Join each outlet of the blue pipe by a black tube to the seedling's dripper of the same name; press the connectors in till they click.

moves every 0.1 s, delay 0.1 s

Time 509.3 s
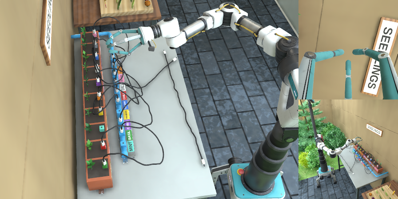C551 R457766540406516469473411536027t500480700i517510700m483510699e602771607

R514590532451530452500e503493503
R528603561469535452500e510486508
R543604594490536454500e516479512
R559595617506532457500e520474514
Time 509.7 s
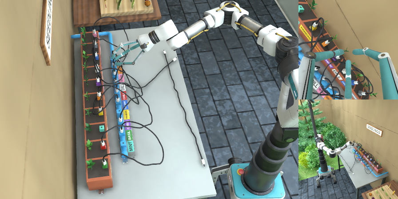C551 R463801556418555485461466586027t500480700i517510700m483510699e603770608

R575581626514527459500e525475515
R592567627516520459500e528479515
R595548612514510462500e529485514
R584529587509499468500e527490512
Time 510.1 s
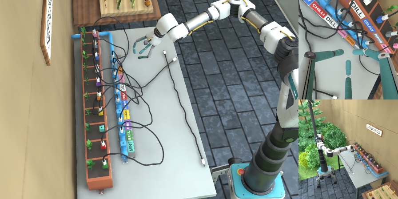C551 R492833603454587517474469591027t500480700i517510700m483510699e612762614

R567516560504491475500
R553509542501487480500
R545505532499485484500
R541503526497485486500
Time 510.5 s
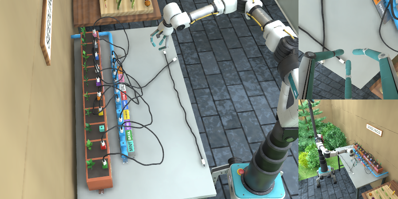C551 R517840625480596518456475586027t500480700i517510700m483510699e623759618

R538502522496486488500
R534501517496487490500
R531500514496488492500
R529500511495488493500
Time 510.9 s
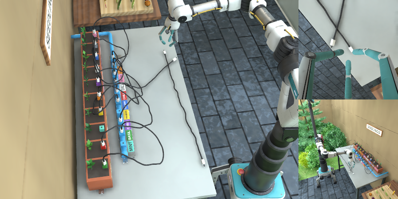C551 R531841633491599511439486578027t500480700i517510700m483510699e629759620

R526500509495490494500
R523500507495491495500
R519500506496492496500
R517500504496493497500
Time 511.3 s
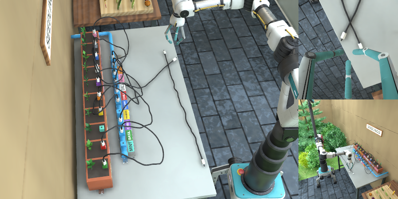C551 R539842636497600505430494571027t500480700i517510700m483510699e633760621

R513499502497495498500
R510499501498496498500
R507499501
R504499500499499499500
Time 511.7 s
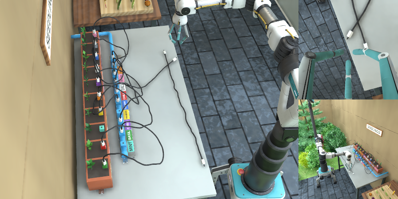C551 R544842637500600501425499566027t500480700i517510700m483510699e636760622

hold
hold
hold
R499505496
R498512492
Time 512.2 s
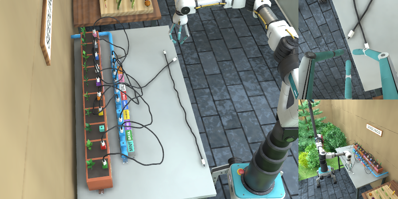C551 R544842637500600500424500565027t500480700i517510700m483510699e636760622

R495522488
R494529485
R492533483e485502497
R492535482500501501500
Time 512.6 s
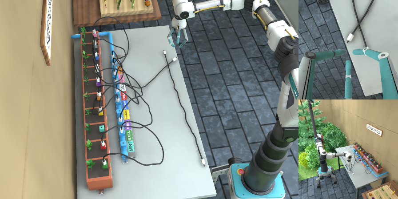C551 R543849634501600500424501565027t500480700i517510700m483510699e633761621

R492533483
R494533485
R496529489
R498525493
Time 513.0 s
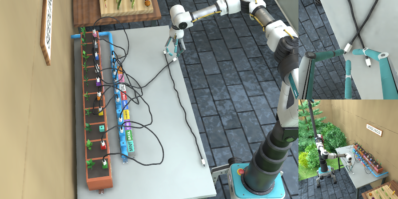C551 R540861628500600500425500566027t500480700i517510700m483510699e629762620

R499517496
R501512498
R501506499
hold
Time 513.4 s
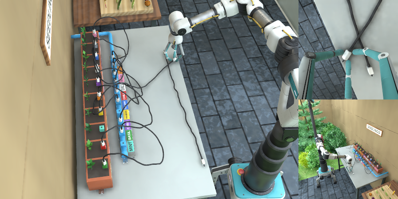C551 R539869627500600500425500566027t500480700i517510700m483510699e626764619

Ri501500500
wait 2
R501499499
R501498499
R502497500
R502496500t500503500i498499500m502499500
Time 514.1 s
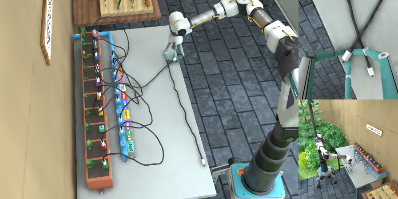C551 R539869627500600500425500566027t500480700i517510699m483510699e626764619

Rt500505500i496498500m504498500
Rt500505500m504498500
Rt500499500i500499500m504497500
Rt500502499i499499499m501499499
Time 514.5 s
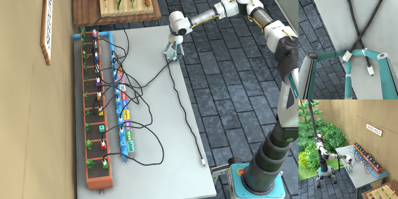C551 R539869627500600500425500566021t500484700i515509700m486509700e626764619

Rt500515494i483490493m515491493
Rt500529488i467481484m529482485
Rt500535484i460475476m538476477
Ri467477480m532477480
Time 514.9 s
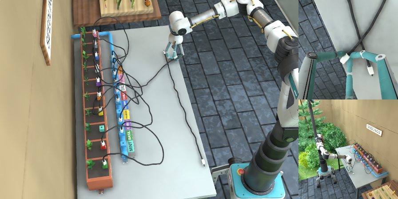C551 R539869627500600500425500566008t500487698i506507696m495507696e626764619

Rt500527489i474484485m526480484
Rt500516494i481491491m518486490
Rt500490504i509507505m492502505
R501499499501500499500t500490504m494499505
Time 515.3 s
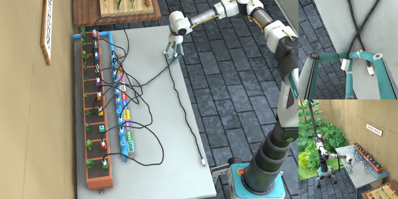C551 R539869627500600500425500566000t500494696i502499694m499505695e626764619

R500500498506499495500
R499501496511497490500i503502502m502498501
R497501494514494486500i502501501m504497500e462502486
R497502494515490484500m504497500e456500482
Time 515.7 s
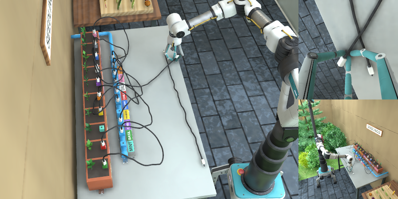C551 R539869627507599508424500564010t500485699i511506699m494504700e623764618

R497503495515486483500t500507498i492495497m509495496e456503480
R498504495513482481500t500521492i476485489m523486487e456505477
R498505496511479479500t500531486i464478479m535479476
R498504496509476477500t500530485i462479477m538480474
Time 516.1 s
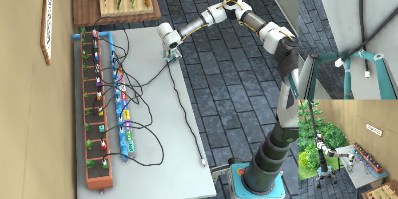C551 R539870627524593527414508551000t500492697i505502697m499498698e608764612

R498505495507473474500t500528487
R499506495504471472500t500492504i502500504m502501502
R499507496501469468500t500491504
R500507497498469467500i503498503m505501500
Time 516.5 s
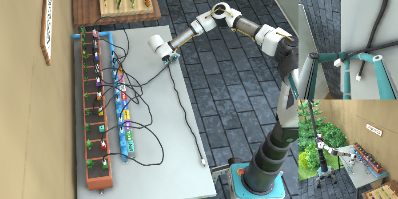C551 R538870627540580544408533522001t500489698i499504697m495497700e593768602

R502505498498478475500i502497503
R503501499499488487500i502496502e487506486
R505491500t500503499i503497500m511502497
R505480500t500517494i486487491m527493488
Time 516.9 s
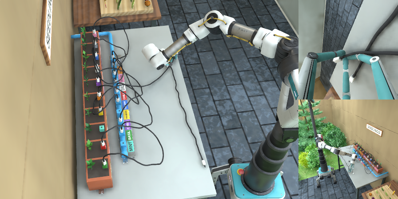C551 R538869627547570553417556500005t500485699i497503699m493496701e584772592

R503471500t500529488i469478479m541484476
R502468499t500525489i470479480m537485478
R501477499t500514495i483483489m526492488
R501488498t500511497i488485491m522493490
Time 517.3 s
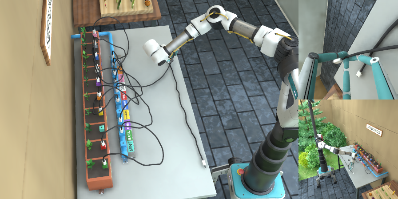C551 R539860627547570554417556500002t500492696i494505698m499494698e586767595

hold
Rt500495502i504494501m504504500
Rt500508498i489485493m520495492
Rt500497501i503494501m502505501
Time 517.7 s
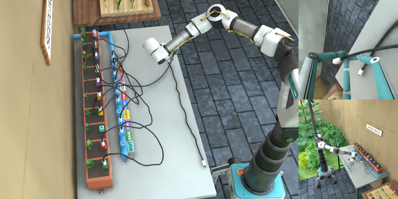C551 R539859627547570554417556500004t500487699i497506699m500495699e587766596

Rt500510497i490487494m515497494
Rt500521492i476480485m527490485
Rt500517493i482484488m520493488
R502498499t500503498i501495496m499505497
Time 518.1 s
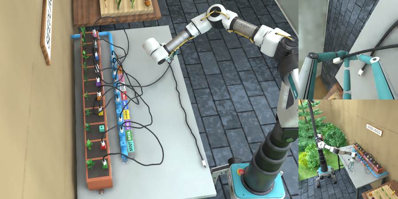C551 R539859627547570554417557500009t500490698i491504697m510493694e587766596

Rt500487502i527510504m468519508
Rt500483503i531512505m463521510
Rm471518507
Rt500496501i509501501m490506502
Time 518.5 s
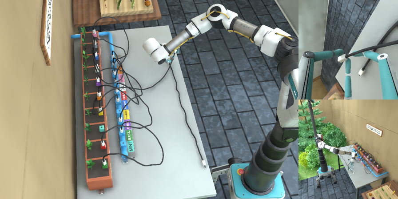C551 R539859627547569554418557500029t500477699i516513699m483509699e587766596

Rm498501500
hold
R501498499
hold
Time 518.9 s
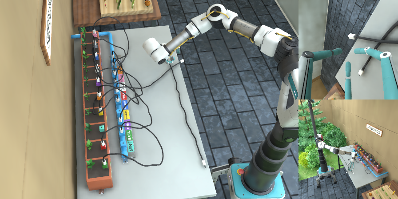C551 R539859627547570554417557500036t500476700i521512700m479512699e587766596

R501497499
R501497499
R501497500499502501500
R501497501499504503500
